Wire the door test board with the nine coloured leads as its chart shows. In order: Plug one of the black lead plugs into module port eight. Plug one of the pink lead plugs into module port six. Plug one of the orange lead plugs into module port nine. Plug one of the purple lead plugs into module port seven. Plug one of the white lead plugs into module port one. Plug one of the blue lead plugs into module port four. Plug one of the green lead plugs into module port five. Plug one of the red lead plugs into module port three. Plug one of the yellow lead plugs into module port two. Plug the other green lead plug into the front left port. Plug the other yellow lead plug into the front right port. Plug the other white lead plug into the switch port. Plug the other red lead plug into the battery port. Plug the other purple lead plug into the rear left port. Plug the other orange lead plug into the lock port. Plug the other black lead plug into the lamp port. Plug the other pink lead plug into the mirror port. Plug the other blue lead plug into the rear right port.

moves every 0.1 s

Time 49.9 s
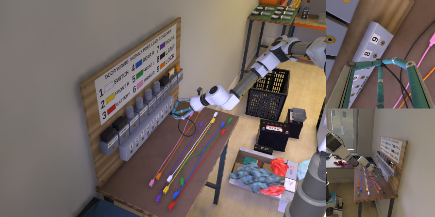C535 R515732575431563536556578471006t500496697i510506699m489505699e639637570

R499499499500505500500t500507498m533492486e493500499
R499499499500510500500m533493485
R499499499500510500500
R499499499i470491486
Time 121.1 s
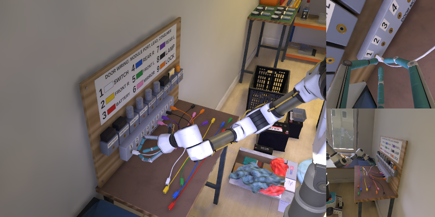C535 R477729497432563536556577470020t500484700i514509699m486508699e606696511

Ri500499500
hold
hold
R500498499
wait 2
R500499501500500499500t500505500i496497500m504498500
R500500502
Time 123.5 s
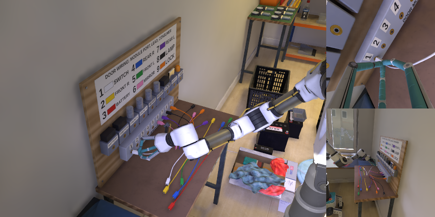C535 R474731500433565536557576470000t500502696i505506699m499508699e604694512

R488496504t500534482
R488497504t500533482
Ri452468466
hold
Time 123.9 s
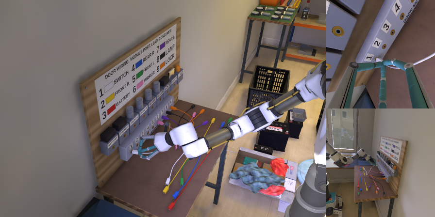C535 R473730500433565536558576470003t500504696i505508699m499510698e603693511

R489499503
Rt500528485i455469470m540467471
Rt500523488i461472476m534470477
Rt500519491i466476481m528474482
Rt500514495i473479486m522477487
R488499502t500509497i479483490m516481491
R487499501t500504499i486487494m509485495
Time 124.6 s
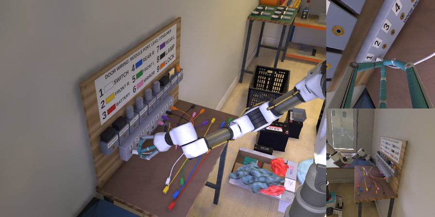C535 R473730500433566536558576470003t500503697i507508700m500511699e602693511

R487499500t500502500i489489496m505487497
hold
R488499502t500504499i487487495m508485496
Rt500506498i486485495m510485495
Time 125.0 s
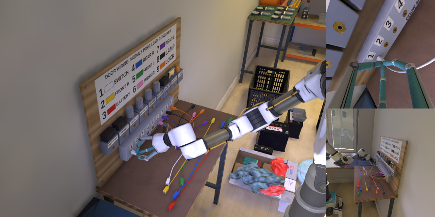C535 R472730499433565535558576470003t500502698i505510699m498510699e601693510

Rt500507497i485484494m512484494
Rt500508497i484483493m513484493
Rt500508496i483483492m514483492
Rt500509496i481482492m516482492
Rt500510496i480481491m517481491
Rt500511495i479480490m518480490
R493498504i478481490m520482490
R497498502t500504497i485485493m513487493
R502497500t500490501i499493498m499495498e505503499
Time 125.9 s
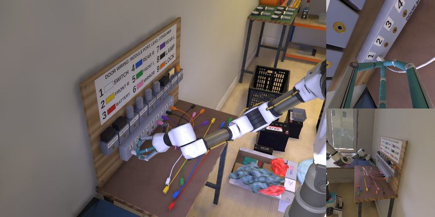C535 R472730499433565535558576470004t500503697i505510699m498510699e602693511

R507489496501499501500t500481503i509499500m489500500
R513478492500497500500t500482502i511500500m487501500
R525471485499490499500t500489501i511501501m489501501
R536471480499483498500t500497500i504501500m496500500
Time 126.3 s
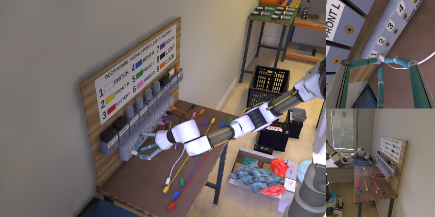C535 R476724496431566531559576472024t500482699i516509699m484509699e604694512

R540476477500478498500m499499500
R539483476500475498500i499500500
R533490476500475498500
R529496477500474498500
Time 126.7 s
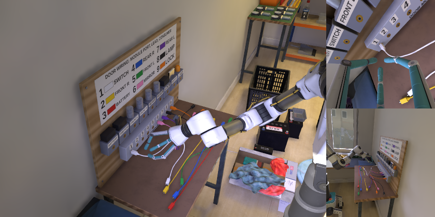C535 R486720489427567515565574486023t500482699i516509699m484509699e613694523

R525500479500474498500
R522503479500474499500
R521504479500474499500e518488531
R520505479500474499500e515486529
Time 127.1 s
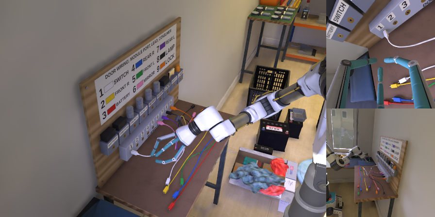C535 R493721482427568495568573505023t500482699i516509699m484509699e620691533

R519504480500474498500e512483529
R518505480500474498500
R518505479500474498500
R518505479500474498500
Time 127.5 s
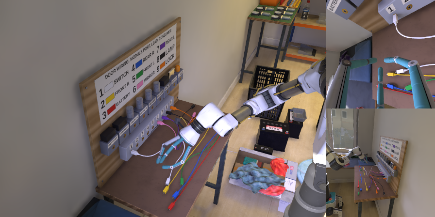C535 R499723474432569476565572524023t500482699i516509699m484509699e623686541

R518504478500474498500e495470529
R518505479501474498500e490463530
R518507479501474498500e485458530
R517509480501475499500e481455527
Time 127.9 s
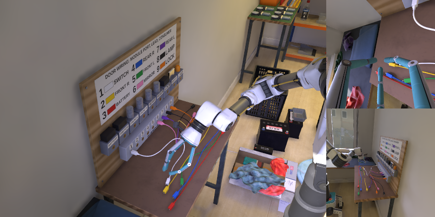C535 R506725465444571457556571544023t500482699i516509699m484509699e620676550

R514514483500476499500e478455523
R511518485500478499500e468443521
R508522490500482498500e462436517
R504524496501486499500e459436511
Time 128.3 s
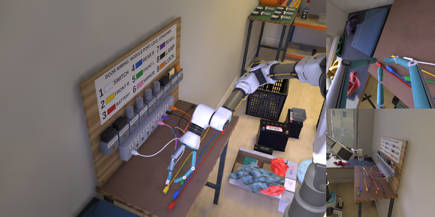C535 R510730460454571446546570554023t500482699i516509699m484509699e612661556

R502521501501491499500e468451505
Re480470502
R501506501
hold
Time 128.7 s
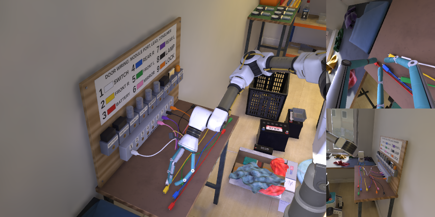C535 R510735461459572444542570558023t500482699i516509699m484509699e604649557

hold
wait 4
R502500498
hold
hold
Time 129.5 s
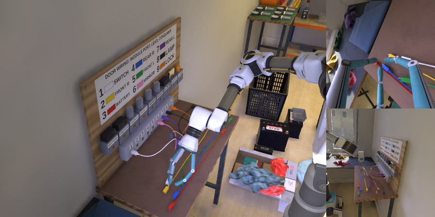C535 R510736460459572444542569558023t500482699i516509699m484509699e604649557

hold
R501500498
R503506496501499499500e495495498
R506514494502498499500e489493495
R508521491503497498500e485492493
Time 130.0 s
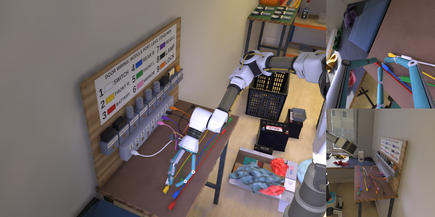C535 R511737460460572444542569559023t500482699i516509699m484509699e603649557

R509525491503497498500e483493491
R508525491e485495491
R507523494502498499500e486496491
R504519496e490498493
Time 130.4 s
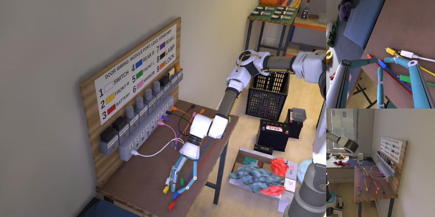C535 R514745458463575445542567562023t500482699i516509699m484509699e598647554

R503514497t500502500i498499500m502499500e493499495
R502510498t500505500i496498500m504498500e495499496
Ri496498500e496497498
R501504499t500505500i496498500m504499500
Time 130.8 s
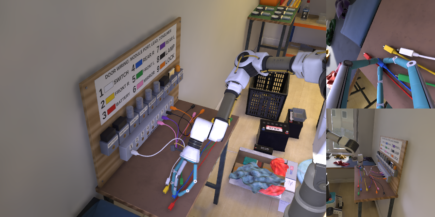C535 R514749457464575445541566563017t500486699i513508699m486506699e596647552

Rt500504500i496497500m504500501e495496498
Rt500505500i500501500m500503501
R500502498t500505499i494497498m506500499
Rt500513495i483491493m516494494
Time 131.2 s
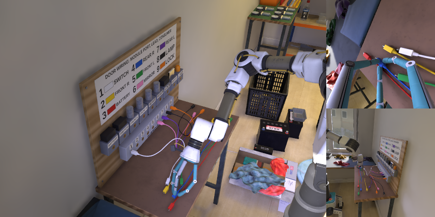C535 R514749457464575444541566562012t500490700i512506699m487504699e595646552

Rt500508497i489494496m510497497
Rm510497497
Rt500508498i488494496m511496497
Rt500509497i487493495m513495496
Rt500510496i485492494m514495495
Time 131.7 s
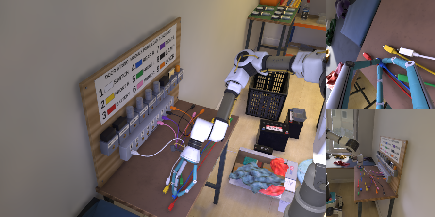C535 R514749457463575444541567562009t500491699i511505699m489504699e595646552

R500500499t500511496i484492494m515494495
R498491501500502500500t500512496i483491493m517493494
R494479505500504500500t500513495i481490492m518492493
R488465513500510500500t500513495i480490491m519492492
R484455521499516501500t500512495i479489490m521491491
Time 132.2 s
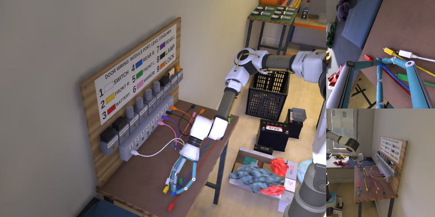C535 R512745459461575446543567561006t500495697i510505699m489503699e596644554

R484457528499521502500t500512495i477488490m522490490
R487463531498524502500t500513495i476487489m523490490
R492473533498525503500t500514495i475486488m525489489
R496480534498526503500t500514494i474486487m526488488
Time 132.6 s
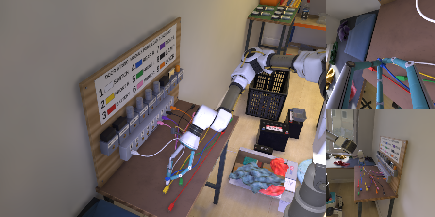C535 R508734467451573454554568550005t500496697i510505699m489503699e606647560

R499486534499526503500
R500487534499526503500
R500488533499526503500
R499488533499526503500
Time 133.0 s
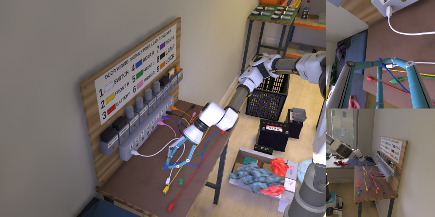C535 R506729480436571470564570531004t500497696i510505699m489503699e617655562

R499488532499526503500
R499488532499526504500
R500489532500526504500
R500489532500526504500
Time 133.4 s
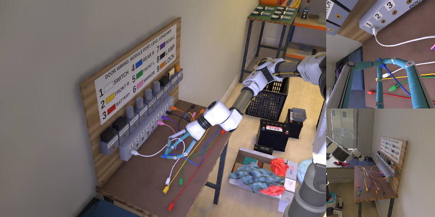C535 R505725492428569488568573511004t500497696i510505699m489503699e622661561

R499490532500526503500
R498492533500526503500
R497497536501526503500
R496503540501525503500
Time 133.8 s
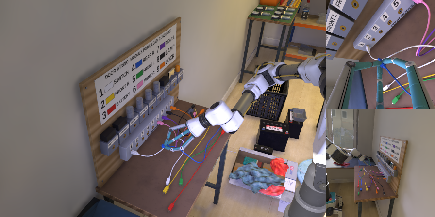C535 R504723504426566508566575492004t500497696i510505699m489503699e624665559

R493510544501525503500
R488517548501525503500
R480521549501522503500
R474521546501518502500t500512496i473486487m527489488
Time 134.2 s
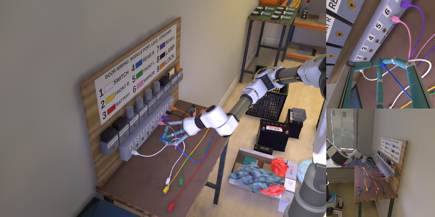C535 R502726518428564526561576478004t500497696i510505699m489503699e622669556

R472516536501512501500
R474510525
R482504513
hold
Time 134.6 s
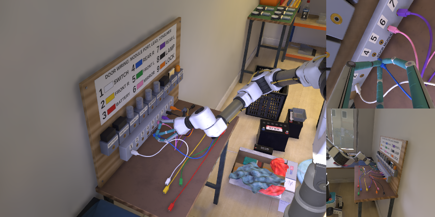C535 R493732531431563536556577471004t500497696i510505699m489503699e618671553

hold
hold
hold
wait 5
R499499501501497502500
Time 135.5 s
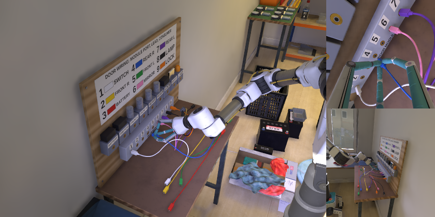C535 R492732531431563536556577471004t500497696i510505699m489503699e617671553

R498499503501495502500
R498499503501495502500
hold
R496499501501498501500i472487487m528490488
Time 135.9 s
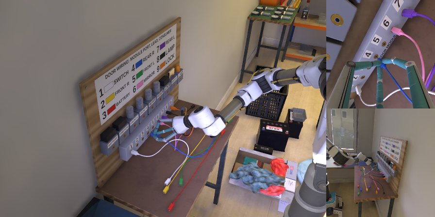C535 R491732532429562533556579474004t500497696i510505699m489503699e619670554

R494499502
R492499503
R492498503
R493498503
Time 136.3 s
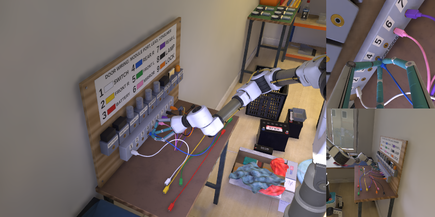C535 R489732533428561533556579475004t500497696i510506699m489504699e618670553

R494498502
hold
hold
hold
hold
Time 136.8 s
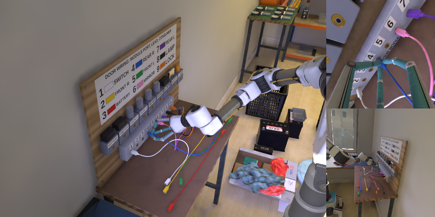C535 R488732533428561533556579475004t500498696i510507699m489505699e617670553

hold
R497498502
R495498503
R494498504t500509496i473485487m529489487
R494498505
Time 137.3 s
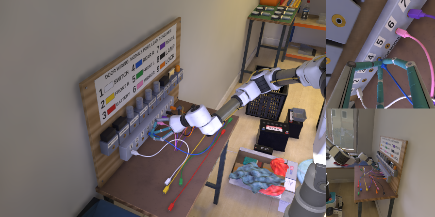C535 R488732534428562533556579475004t500499696i510507699m489505699e617670553

R494498505t500509497m528489488
R494498505
R494498504
hold
